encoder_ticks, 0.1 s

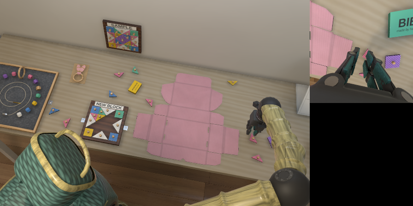R joints 128 42 23 90 -55 -55 -3, 794 -446 885, 0 1 -100, 38 -92 -1, 22. Torso joints 606. Base. Camera 22 -312 2251, 42 22 -88, 51 -86 3
3506,2525,2304,3071,1418,1417,2020,22,606,0,0,2048

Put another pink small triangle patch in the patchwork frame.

3476,2526,2303,3034,1418,1428,2004,22,605,0,0,2048
